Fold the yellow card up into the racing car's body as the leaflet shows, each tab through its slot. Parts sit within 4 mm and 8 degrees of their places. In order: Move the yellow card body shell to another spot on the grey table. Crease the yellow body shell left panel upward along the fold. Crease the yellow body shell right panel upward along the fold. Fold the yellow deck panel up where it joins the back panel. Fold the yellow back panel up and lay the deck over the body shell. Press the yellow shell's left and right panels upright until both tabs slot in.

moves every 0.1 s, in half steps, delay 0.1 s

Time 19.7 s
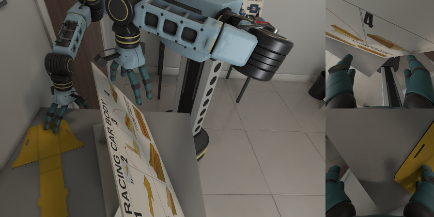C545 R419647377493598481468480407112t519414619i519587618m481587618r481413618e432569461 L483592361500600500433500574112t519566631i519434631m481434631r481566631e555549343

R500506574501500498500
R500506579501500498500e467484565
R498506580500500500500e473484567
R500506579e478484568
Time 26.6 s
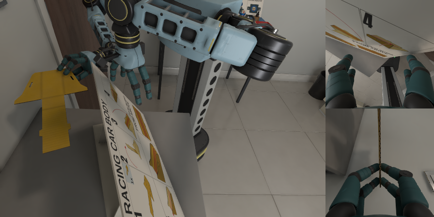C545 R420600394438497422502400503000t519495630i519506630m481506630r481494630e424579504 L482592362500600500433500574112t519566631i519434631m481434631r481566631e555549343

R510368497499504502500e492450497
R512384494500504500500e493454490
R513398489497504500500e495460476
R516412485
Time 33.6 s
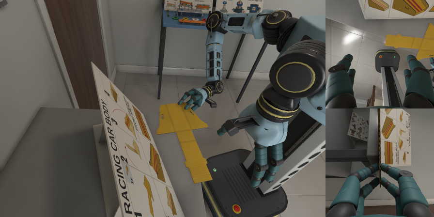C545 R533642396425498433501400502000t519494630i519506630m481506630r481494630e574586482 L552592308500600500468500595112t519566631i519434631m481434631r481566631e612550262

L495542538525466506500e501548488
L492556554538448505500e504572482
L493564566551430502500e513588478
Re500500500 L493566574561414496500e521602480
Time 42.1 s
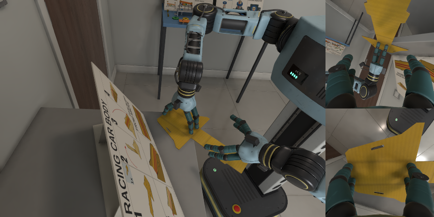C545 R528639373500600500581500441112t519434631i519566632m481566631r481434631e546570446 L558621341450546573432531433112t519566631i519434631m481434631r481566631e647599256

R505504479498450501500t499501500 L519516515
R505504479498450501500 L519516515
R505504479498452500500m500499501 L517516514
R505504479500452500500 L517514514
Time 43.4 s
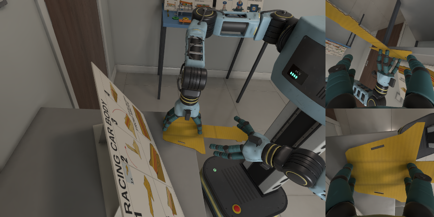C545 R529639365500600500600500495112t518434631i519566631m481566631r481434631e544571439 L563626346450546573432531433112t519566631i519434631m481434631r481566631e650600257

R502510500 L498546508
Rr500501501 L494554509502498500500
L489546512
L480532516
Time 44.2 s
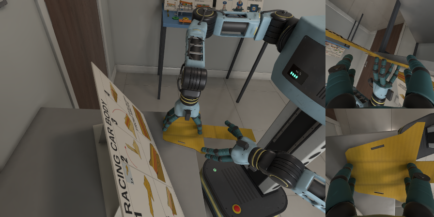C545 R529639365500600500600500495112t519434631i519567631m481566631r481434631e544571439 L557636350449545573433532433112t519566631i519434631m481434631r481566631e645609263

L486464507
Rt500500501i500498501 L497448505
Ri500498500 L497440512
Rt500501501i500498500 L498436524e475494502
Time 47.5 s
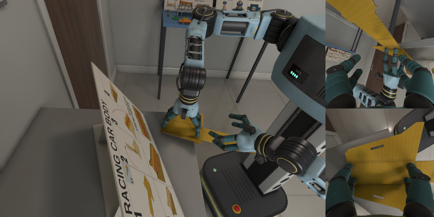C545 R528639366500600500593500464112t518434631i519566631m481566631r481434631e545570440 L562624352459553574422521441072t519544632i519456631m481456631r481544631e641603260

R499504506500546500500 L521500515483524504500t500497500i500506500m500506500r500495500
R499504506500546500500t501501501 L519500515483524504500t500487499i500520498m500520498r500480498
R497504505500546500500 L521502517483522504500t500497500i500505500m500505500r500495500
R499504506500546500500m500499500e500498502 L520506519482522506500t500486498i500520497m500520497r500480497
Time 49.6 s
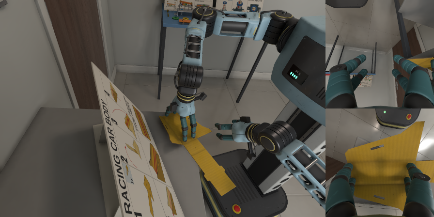C545 R526639368500600500547500412112t519434632i519566631m481566631r481434631e545571441 L570639364479570568404501471058t519537631i519463631m481463631r481537631e629609267

L466514523
L461504526
R501510502500502500500 L466490521
L480474514
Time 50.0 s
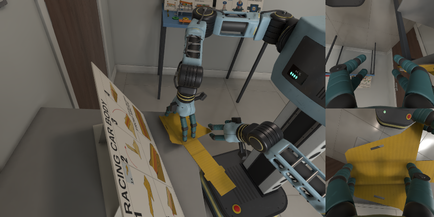C545 R526639368500600500547500412112t519434631i519566631m481566631r481434631e545571441 L564642367480570568404501471058t519537631i519463631m481463631r481537631e623611272

L491454504
Rt500501501m500499500r500501500 L490442500
Ri500501500 L482438496t500503500
Ri500501499r500502500 L474438490t499503500
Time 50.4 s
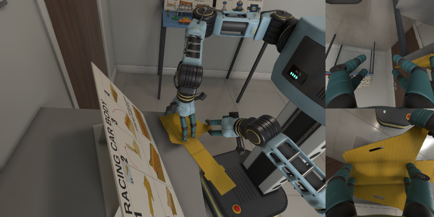C545 R526639368500600499547499412112t518433630i519565632m481565631r481433631e545571442 L562635368479571568405501470056t519536631i519463631m481463631r481537631e620609272

Rt500502501 L466444486
L459452480
L457462480t499502500
Rt501503501i500502499r500503501 L461474481
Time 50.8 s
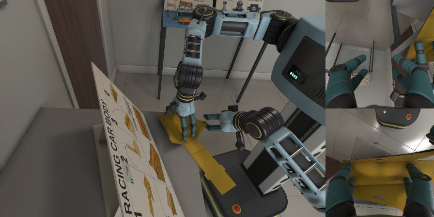C545 R526639368500600499547500412112t518433631i519565631m481565631r481433630e545571442 L557626365479570568405501469057t519537631i519463631m481463631r481537631e616606272

L468484486
R504508501m500500499r500503502 L479490491t499503500
Rt501503502i500502500 L488494497
Rm500501500 L496496501
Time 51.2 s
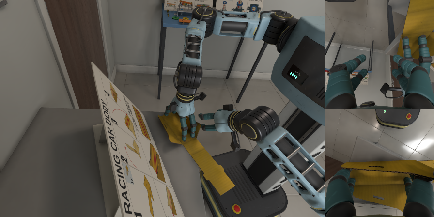C545 R526639368500600500547500412112t518433631i519565631m481565631r481433630e545571441 L552624362479570568405501470056t519536631i519463631m481463631r481537631e615604272

Rt501504502i500502500 L506500508
L523506516t499505500
Rr500504501 L535514525
L545526529
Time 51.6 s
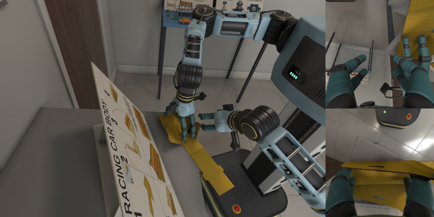C545 R526639368500600500547500412112t518433631i519567631m481566631r481433631e545571441 L554624363478570568405500469059t518538631i519463631m481463631r481537631e616605272

Rt501504501m500501500 L552530524t500503501e524510495
R504504501 L563526512
Rr500503502 L559512501t501500500
L542504497t501498500
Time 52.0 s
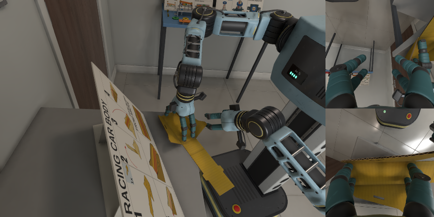C545 R526639368500600500547500412112t519434631i519567631m481567631r481435631e545571441 L562629366479570568405500470061t518541631i519463631m481463631r481537631e621607270

Ri500499500 Lt501497500
R504504501r500502501
hold
Rt500502500i500498500m500499500r500502500
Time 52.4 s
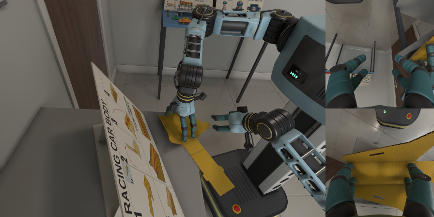C545 R526639368499600500547500411112t519435631i519567631m481567631r481435632e545571441 L566629366479570568405500470059t519538631i519463631m481463631r481537631e622607269

R502498499i500498501 L510510476493508511500
R499488494500496498500t500501500 L528526431485524531500
R501480486500494498500r500501500 L540540390476540550500
R510478474t500499500 L545548367473548562500
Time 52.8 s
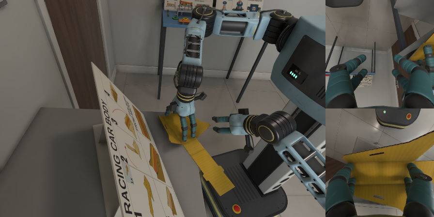C545 R526638368500600500548500412112t519436631i519566631m481566631r481436632e545570440 L568631360477572566403490478058t519538631i519463631m481463631r481537631e630603262

R517488469t500498500r500498500 L540548363471550565500
R519502472i500501500 L535548368471550565500
R513512480 L526546371470552561500
R509516490 L519546367471554553500
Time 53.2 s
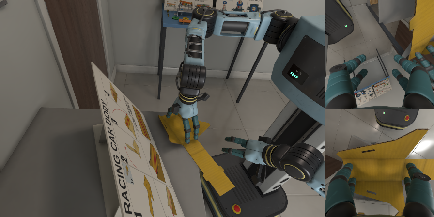C545 R528637362500600500549500413112t519434631i519566631m481566631r481434631e544570436 L575640334468572562415449514058t519538631i519463631m481463631r481537631e651590252

R503516497 L509546363470554549500
R502514500 L501544361471554545500
R502512500 L489540372471554545500
Ri500499500 L476536390471556545500
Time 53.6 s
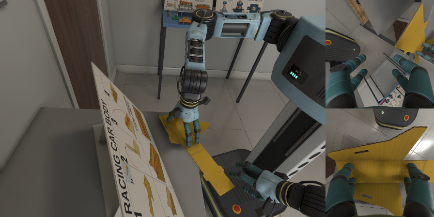C545 R529639362500600500549500413112t519434631i519567631m481566631r481433631e544571436 L575648310467573560441434547058t519538631i519463631m481463631r481537631e659581250

Rt499500500r500501500 L462532415475546535500
L448528441484528523500
Rr500502500 L446518469
L451504497
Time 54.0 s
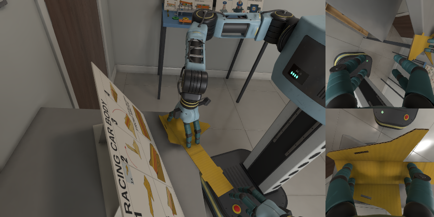C545 R529639361500600500549500413112t519433631i519567631m481566631r481433631e544572435 L568653298468574560463432564058t519538631i519463631m481463631r481537631e655585251

Ri500498500 L466476515
Rr500503501 L479440520
L484408525498500500500
Ri500498501 L480384534
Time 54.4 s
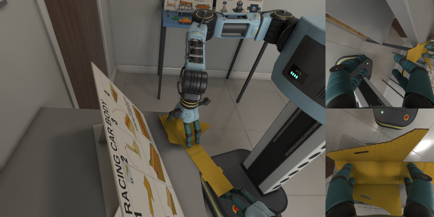C545 R529639361500600500548500413112t519433631i519567630m481566631r481433630e544572435 L563645300467574559464433564058t519537631i519463631m481463631r481536631e653585251

Rt500501500 L469376554
Rr500503501 L458378576e445496500
Rt500502500m500501500 L450392593
Ri500498501 L445408604
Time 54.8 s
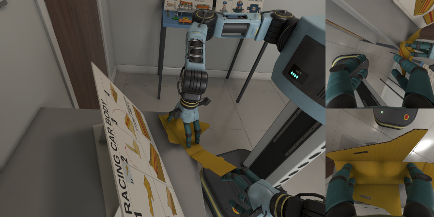C545 R529639361500600500549500413112t519433631i519567631m481566631r481434631e544572436 L556625311468574559463433565058t519537631i519463631m481463631r481536631e645584251

Rr500503501 L442430608
Rt500502501 L445450604
L453470588
Rr500503502 L467484564
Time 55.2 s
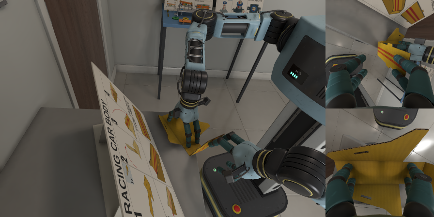C545 R529639362500600500549500413112t519434631i519567631m481567631r481434631e544572436 L547616328468575559463433565058t519537631i519463631m481463631r481537631e628588256

Ri500497502 L489502528
Rm500499501 L515522489
L538546460
Ri500496501r500502501 L552570444
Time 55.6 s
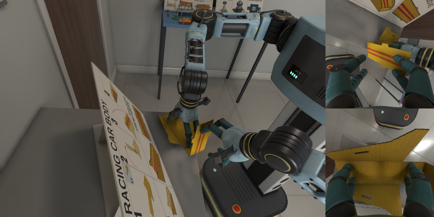C545 R529639362500600500549500413112t519434631i519567631m481566631r481434631e544571436 L547618329468574559463433565058t519537631i519463631m481463631r481537631e628589256

Rt500501501i500496501 L554588453
R501506502500500500500 L550600471
L547612492
Rm500500499r500503501 L546626506
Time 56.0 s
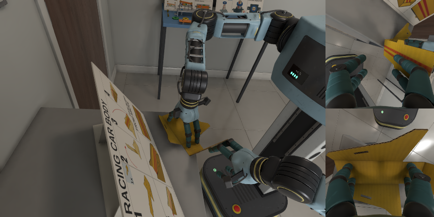C545 R529639361500600500549500413112t519434631i519566631m481566632r481434631e544572436 L555632323468574559464433564058t519537631i519463631m481463631r481537631e640591253

L538610513
L524570510
hold
hold
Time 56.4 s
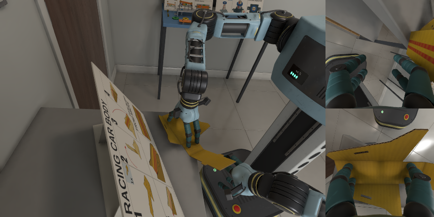C545 R529639361500600500549500413112t519434631i519566631m481566631r481434631e544572436 L561648324468574559464433564058t519537631i519463631m481463631r481537631e643594254

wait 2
Rt499501501
hold
L500498502
Rm500500501r500503500
Rt500502500
hold
Ri500498501r500502501 L500500502
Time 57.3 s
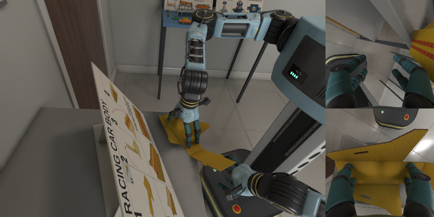C545 R529639362500600500548500413112t518434632i519566631m481567631r481435631e544572436 L561649325468574559464433565058t519537631i519463631m481463631r481537631e643594254

Rm500499500
R501504502r500501501
R499486504503502503500i500497501
R493468513505504503500t501501500m500499500e498474500
R475464546505504503500e502474527 Le498496500
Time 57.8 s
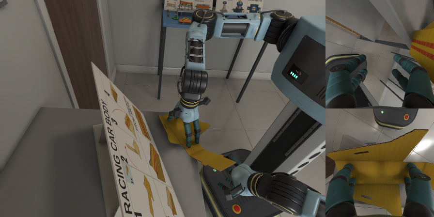C545 R528637362499600501548501412112t518435631i519565632m481566631r481435631e544570436 L560649325468574559463433565058t519537631i519463631m481463631r481537631e643594254

R455472586t500499500i500501500r500499500e508480561 L501498502
R436486625e518490590 L499500504
R426496643i500502499m500501500 L497504505500502500500
R436504627 L492508508
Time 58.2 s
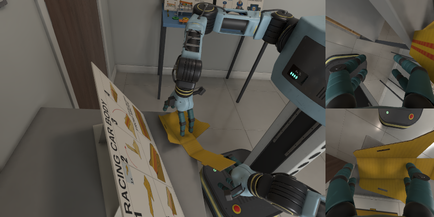C545 R521634376499600502547503412112t518434631i519565632m481565631r481435631e547567449 L560649325468574559464433565058t519537631i519463631m481463631r481537631e643594254

R451514597 L490512510
R473526555 L487512513500502500500
R488536526 L486510517
R498530508 L481508530500502502500
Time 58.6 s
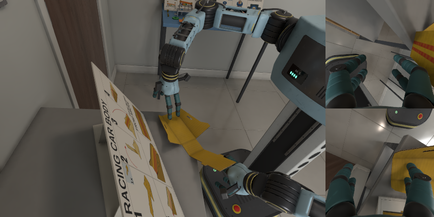C545 R512637392499600502547503412112t518434631i519566631m481566631r481434631e550569457 L558651327469574560464433565058t519537631i519463631m481463631r481537631e640596256

L478504542
Rm500499500 L477502548
L477498544
L484490533
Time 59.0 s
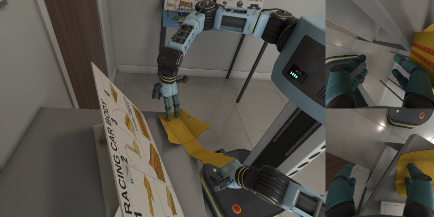C545 R512639392499600502547502412112t518434631i519567630m481568630r481434631e550570457 L554652333469574560465433565058t519537631i519463631m481463631r481537631e634600259

Rm500498501 L489482522500500500500
Ri500498501m500497501 L492470515
L489462512
Rm500497501 L483458512
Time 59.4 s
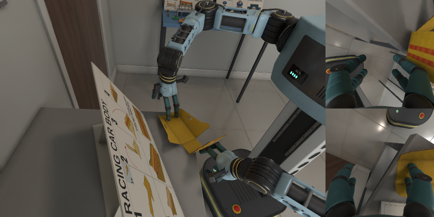C545 R512639392499600501547502412112t518434631i519566631m481567631r481434631e550570457 L552648337469574560465433565057t519536631i519463631m481463631r481537631e631600260

L478458515496500499500
Ri500498501 L476458517485500492500t499501499
L476456517471500485500
Rm500497502 L478454517452502475500
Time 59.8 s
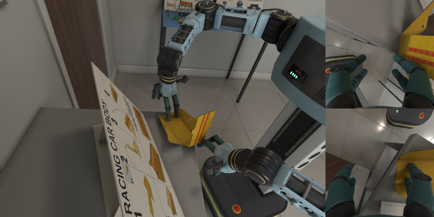C545 R512639392499600501547502412112t518434631i519567631m481567631r481434631e550570457 L549642339471577557464436568057t518536631i519463631m481463631r481537631e624599262

L480450516444504468500t500502500
L482446508459512472500
L483442502484522480500
L477440503504530482500
